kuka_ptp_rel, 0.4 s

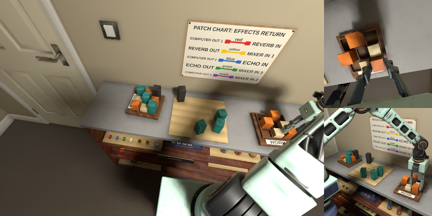R joints 44 50 -2 85 2 46 -50, 431 -403 922, 0 1 -100, 6 -100 -1, 44. Torso joints 442. Base. Camera -8 147 1569, 58 10 -81, 16 -99 0

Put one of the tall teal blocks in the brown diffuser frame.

GRIP(57.8)
